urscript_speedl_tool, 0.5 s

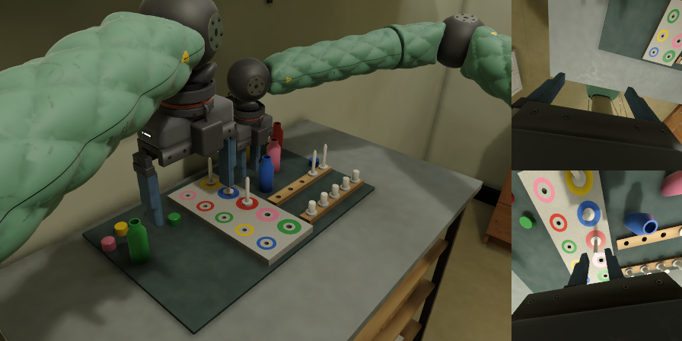R -12 489 823, 0 100 0, 69 0 72, 30. L -78 308 451, 0 100 0, 67 0 74, 110. Base. Camera 610, 1 51 86, 100 -1 0

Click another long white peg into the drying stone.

speedl(in_tool([-0.020, 0.186, -0.073, 0.00, 0.00, -0.02]), a=5) # right
rq_move(186) # right
speedl(in_tool([0.000, 0.002, -0.001, 0.00, 0.00, 0.00]), a=5) # left
rq_move(0) # left
set_base([0.000, 0.000, 0.000])
